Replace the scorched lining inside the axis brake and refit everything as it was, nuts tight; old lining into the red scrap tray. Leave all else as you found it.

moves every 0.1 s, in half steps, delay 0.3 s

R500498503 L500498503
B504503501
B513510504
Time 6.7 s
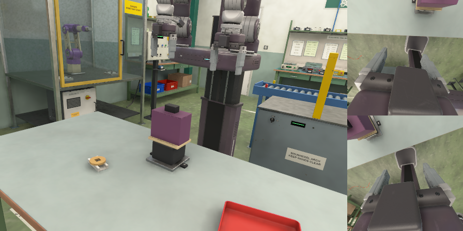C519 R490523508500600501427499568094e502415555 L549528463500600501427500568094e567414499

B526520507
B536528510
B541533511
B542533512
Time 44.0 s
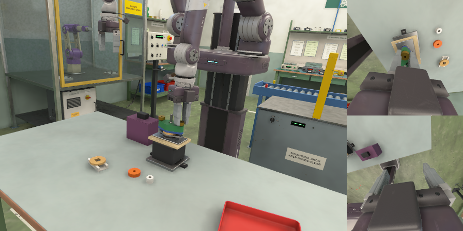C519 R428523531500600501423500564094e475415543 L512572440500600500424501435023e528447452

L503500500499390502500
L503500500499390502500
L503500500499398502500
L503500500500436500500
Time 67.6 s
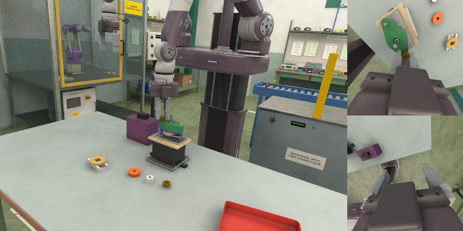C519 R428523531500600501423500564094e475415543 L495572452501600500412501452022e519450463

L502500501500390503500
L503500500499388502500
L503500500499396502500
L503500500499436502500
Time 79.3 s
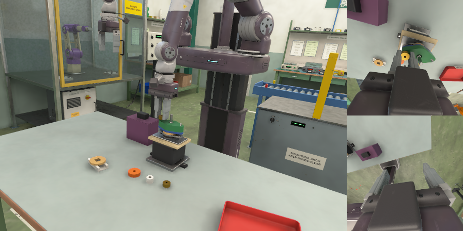C519 R428523531500600501423500564094e476416543 L495572452500600500595500468022e519450463

L502500501502390501500
L502500501500390503500
L502500501500390503500
L502500501500390503500
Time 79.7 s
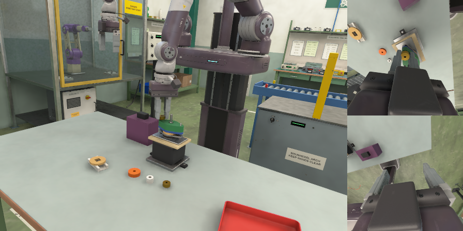C519 R428523531500600501423500564094e476416543 L495572452501600500587500549022e519450463

L502500501500388503500
L502500501500388503500
L502500501500390503500
L503500500500388503500
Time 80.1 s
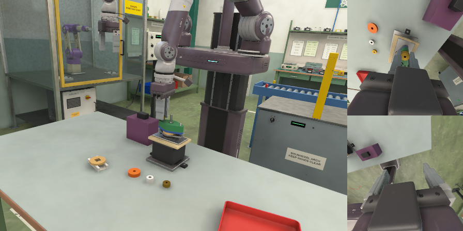C519 R428523531500600501423500564094e476416543 L495572452501600500522500598022e519450463

Re500502500 L501500498500390503500e495498496
L501500498500390503500
L501500498500390503500
L501500498500388503500
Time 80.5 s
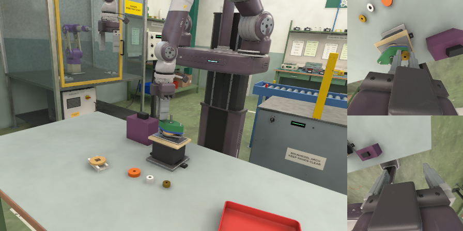C519 R428523531500600501423500564094e476416543 L495572452501600500442500582022e519450463

L501500498500390503500
L503500500500390503500
L503500500500390503500
L503500500500388503500
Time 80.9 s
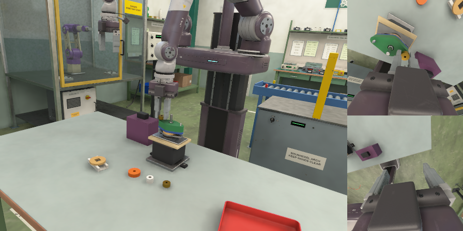C519 R428523531500600501423500564094e476416543 L495572452501600500401501512022e519450463

L503500500500390503500
L503500500500390503500
L503500500500388503500
L503500500500390503500
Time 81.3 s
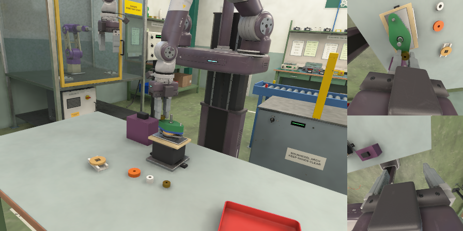C519 R428523531500600501423500564094e476416543 L495572452501600500424500435022e519450463

L503500500500390503500
L503500500499398502500
L503500500500436500500
L503500500500478500500
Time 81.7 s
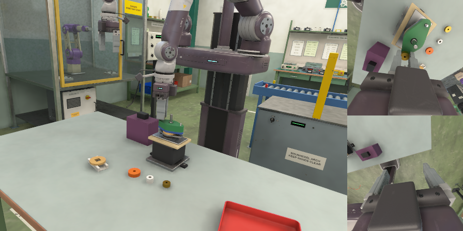C519 R428523531500600501423500564094e476416543 L495572452500600500498500400022e519450463

hold
hold
L503500500500502500510
L503500500499510502509
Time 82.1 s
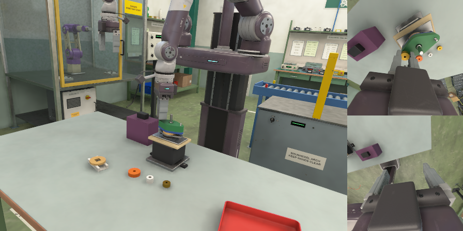C519 R428523531500600501423500564094e476416543 L495572452500600500526500403022e519450463

L503500500499548502500
L502498501500588500500
L502498501498604499500
L503498500498608499500
L503498500500608500500
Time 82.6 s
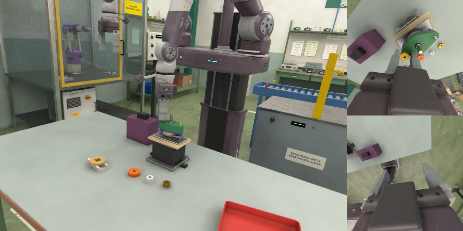C519 R428523531500600501423500564094e476416543 L495572452500600500502500400031e519450463

L503498500500608500500
L503498500500608500500
L503498500500608500500
L503500500500608500500
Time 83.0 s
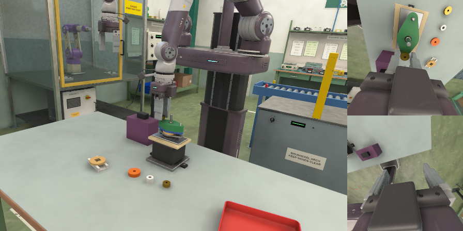C519 R428523531500600501423500564094e476416543 L495572452500600500429500430031e519450463

L502500501500608500500
L502498501499608502500
L503498500497608500500
L504498501498608499500
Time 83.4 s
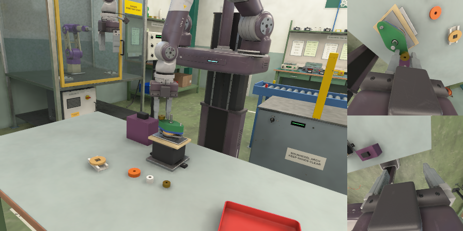C519 R428523531500600501423500564094e476416543 L495572452500600500400500504031e519450463

L504498501500602500500
L503498500500574500500
L503500500500542500482
hold
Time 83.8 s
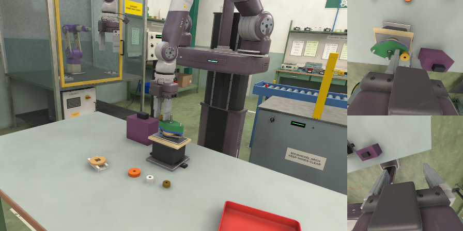C519 R428523531500600501423500564094e476416543 L495572452500600500434500575031e520450463

L503498500500500500500
L503494500500488500500
L503490500500474500500
L503490500500448500500
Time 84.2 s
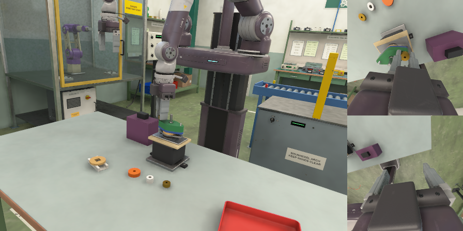C519 R428523531500600501423500564094e476416543 L495572452500600500458500591023e519450463

L503490500500424500500
L503490500500410500500
L503490500500408500500
L503490500502410501500
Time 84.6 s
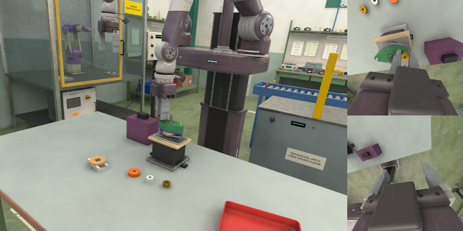C519 R427523531500600501423500564094e476416543 L495572452500600500433500575023e520450463

L503490500502410501500
L502490501500408500500
L502490501500414500500
L502490501502446501500
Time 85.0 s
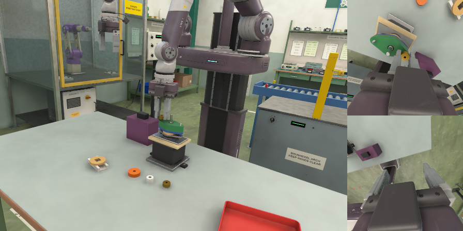C519 R427523531500600501423500564094e476416543 L495572452500600500401500515023e520450463

hold
hold
L503490500500488500500
L503490500500472500500
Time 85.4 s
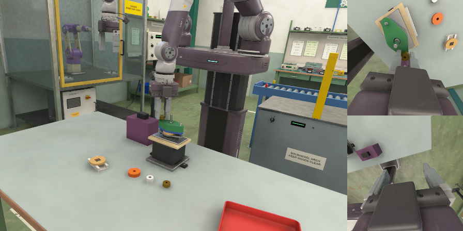C519 R428523531500600501423500564094e476416543 L495572452500600500406500466023e520450463

L502490501499446502500
L502490501502422501500
L502490501502412501500
L502490501499410502500
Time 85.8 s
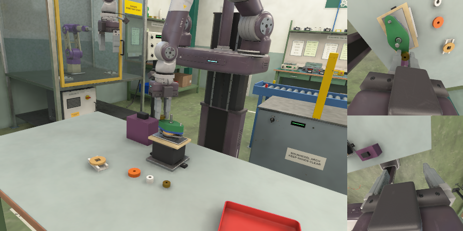C519 R427523531500600501423500564094e476416543 L495572452500600500412500452023e520450463

L502490501500408500500
L502490501502410501500
L502490501500410503500
L503496500500416500500
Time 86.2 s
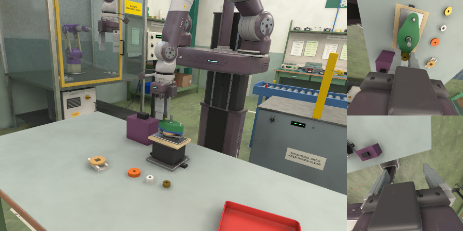C519 R428523531500600501423500564094e476416543 L495572452500600500461500408023e520450463

L503500500500446500500
L503500500500482500500
L503500500
L503500500500500500500
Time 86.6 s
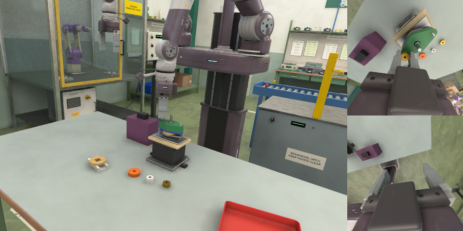C519 R428523531500600501423500564094e476416543 L495570452500600500522500403023e520449463

hold
L503498500
L503488500
L503474500
L507456498
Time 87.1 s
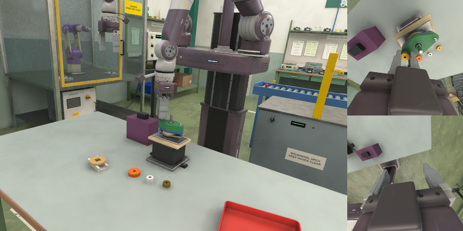C519 R428523531500600501423500564094e476416543 L495571452500600500526500404023e520449463

L513448487500504500500
L525460459500508500500
L537482430500512500500
L544502412500514500500
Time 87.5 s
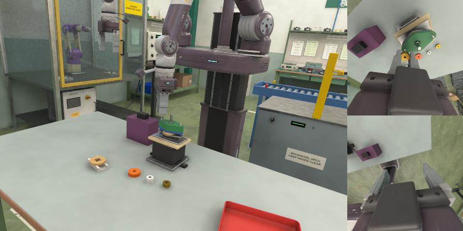C519 R427523531500600501423500564094e476416543 L495564451499600500526500403023e524442464

L546514406498516499500
L545530411498516499500
L541546418498516499500
L540558422498516499500
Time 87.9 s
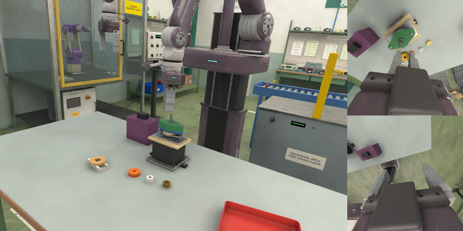C519 R428523531500600501423500564094e476416543 L502561435499600501517501401023e530443452

L538564426497516500500
L534572430497518500500
L530580439497518500500
L523590457497516500500
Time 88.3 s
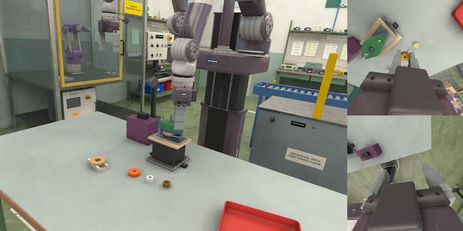C519 R428523531500600501423500564094e476416543 L511572417500600501505501400023e534454439

L515596474497516500500
L509596489497516500500
L504590498497514500500
L500568503499510502500
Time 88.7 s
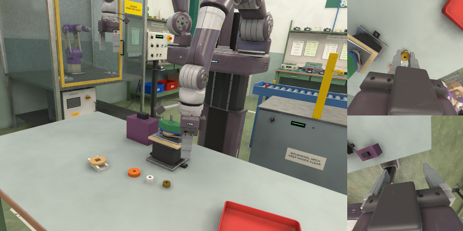C519 R428523531500600501423500564094e476416543 L516590406500600501493501400023e535473430

L500548503499506502500
L500530503
L500518503500502500500
L502508501
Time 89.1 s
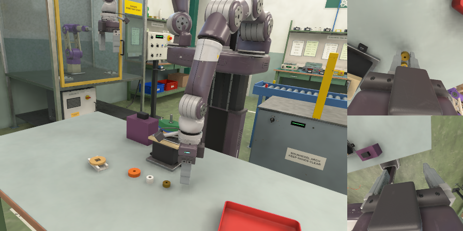C519 R428523531500600501423500564094e476416543 L516607405500600500484500401023e535488429

hold
hold
hold
L502502501500500500513
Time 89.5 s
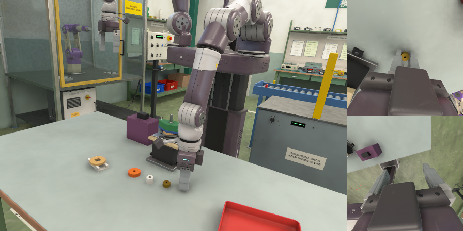C519 R428523531500600501423500564094e476416543 L516610405500600500483500401023e535490429

hold
L502502501
hold
L502492501
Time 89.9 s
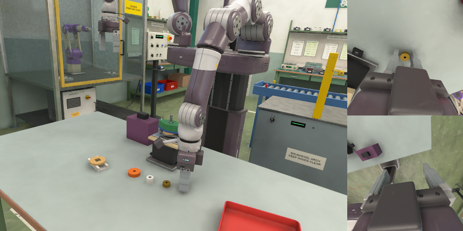C519 R428523531500600501423500564094e476416543 L516611405500600500483500401036e534491429

L502480501
L502458501500502500500
L502432501500506500500
L503412502500512500500
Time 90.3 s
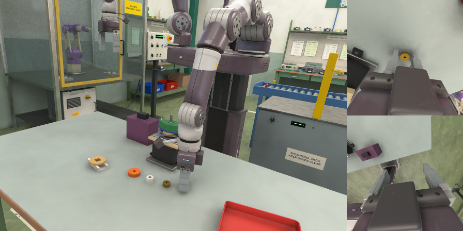C519 R428523531500600501423500564094e476416543 L516609405500600500483500401036e534489429

L503402505500514500500
L499396514500516500500
Re498502499 L492398529501518498500e496404525
L487406546501518498534
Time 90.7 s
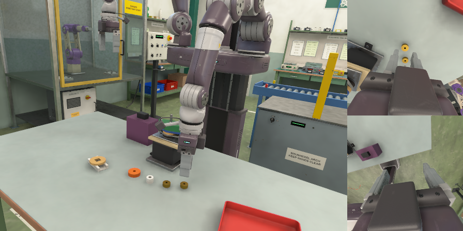C519 R428523531500600501423500564094e476416543 L516592405499600499476499403036e535472430

L483416560501516498500
L479426572501516498500
L477436581503518500500
L474450589503518500500
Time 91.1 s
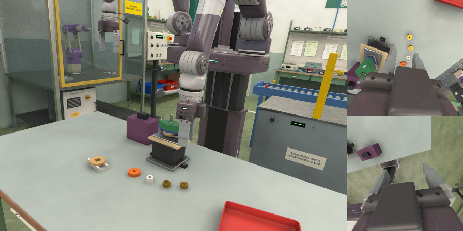C519 R428523531500600501423500564094e476416543 L513571414499600499463499407070e535452439

L470468596503516500500
L473490593503516500500
L476508586501516498500
L483520563500512500500
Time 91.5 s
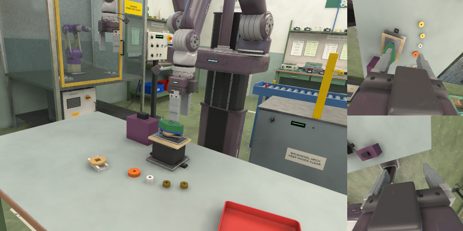C519 R428523531500600501423500564094e476416543 L508561432500600499452499412070e532440452

L493526532502508501500
L500522510
L503510502502502501500
hold
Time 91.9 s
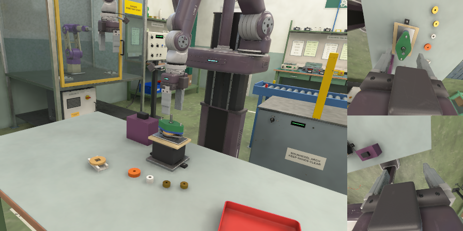C519 R427523531500600501423500564094e476416543 L503564446500600499444499417070e526442459

hold
hold
hold
hold
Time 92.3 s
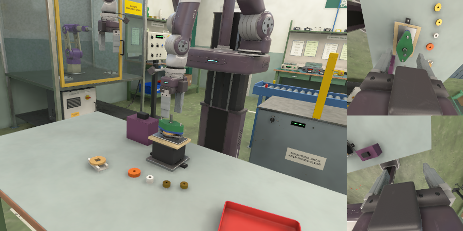C519 R428523531500600501423500564094e476416543 L504566446500600500443500418070e526443459

Re507508501 L501510498
L503522500
L503534500
L503542500
L502540501
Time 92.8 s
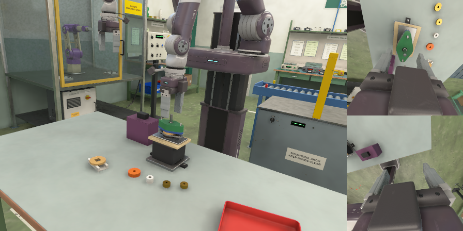C519 R428523531500600501423500564094e477417543 L503568446500600500443500418070e525446458

L502528501
L503514500
hold
hold
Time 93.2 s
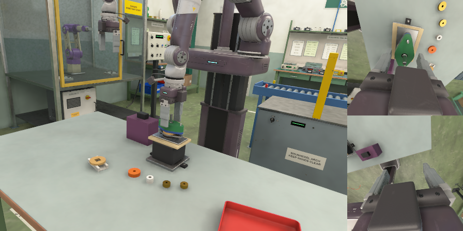C519 R428523531500600501423500564094e477417543 L503576446500600500443500418070e522453457

L502498501500500500474
L502498501
hold
hold
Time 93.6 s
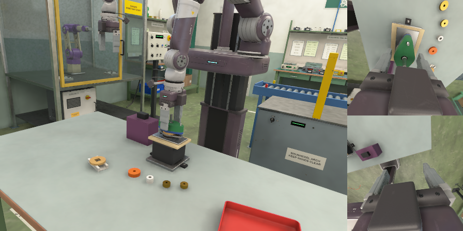C519 R428523531500600501423500564094e477417543 L504577446500600500443500418070e522453456

hold
hold
L503486500
L503470500
L502450501
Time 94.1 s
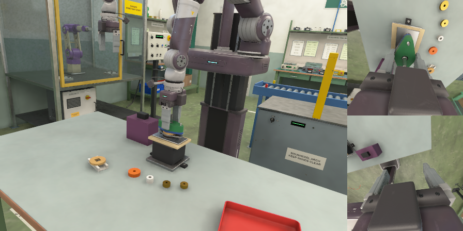C519 R428523531500600501423500564094e477417543 L503577446500600500443500418053e522453456

L503436500
L507432495
L514434488
L534456463
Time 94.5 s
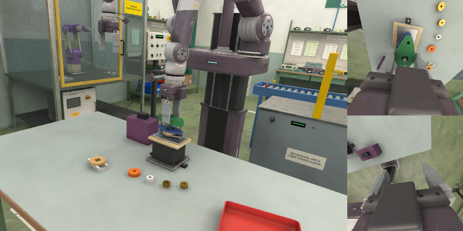C519 R428523531500600501423500564094e477417543 L503568446500600500443500418053e525445458

L557482438
L569500425
L572512422
L569530425
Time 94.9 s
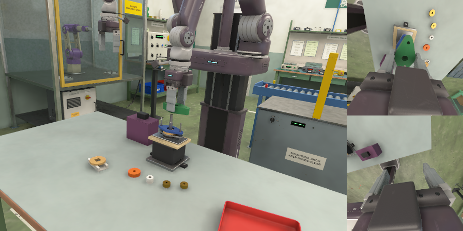C519 R428523531501600501423500564094e477417543 L510559438500600500443500418053e533438455

L566544429
L560554433
L559560434
L555566439
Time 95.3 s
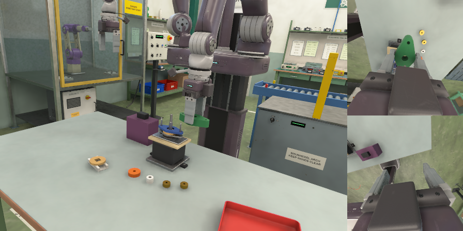C519 R428523531500600501423500564094e477417543 L524566422500600501443500418053e541444442

L550572445
L539582460
L529592472
L515594487
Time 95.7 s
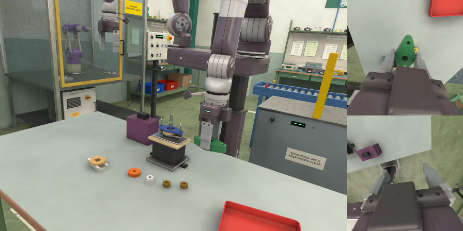C519 R428522531500600501423500564094e477417543 L535581408500600501443501418053e547458429

L505588497
L502566501
L500544503
L500526503
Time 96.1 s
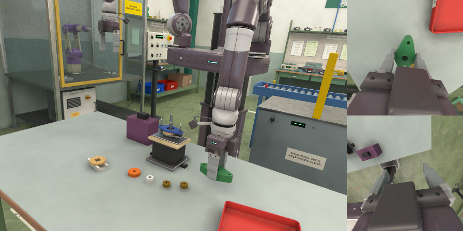C519 R428522531500600501423500564094e477417543 L539602404500600501443500418053e548477423

L500516503
L502506501
hold
hold
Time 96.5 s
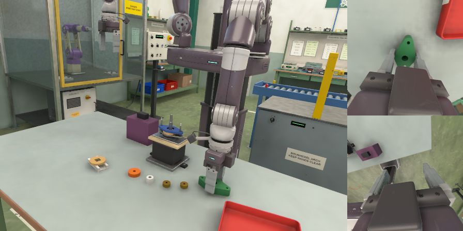C519 R428522531500600501423500564094e477417543 L539610404500600500443500418053e548485422

L502502501500500500517
hold
hold
hold
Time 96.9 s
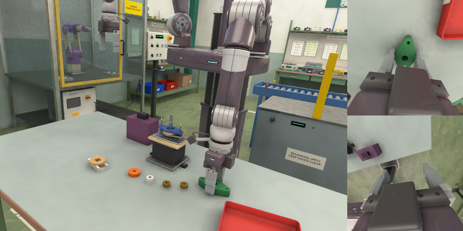C519 R428523531500600501423500564094e477417543 L539610404500600500443500418053e548485422

L500492500
L500480503
L500458503
L502434501
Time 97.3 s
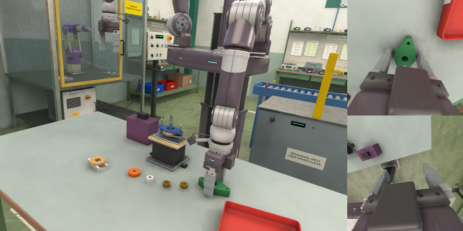C519 R428523531500600501423500564094e477417543 L539610404500600500443500418070e548485422

L499414504
L495402509
L487402520
L472408536
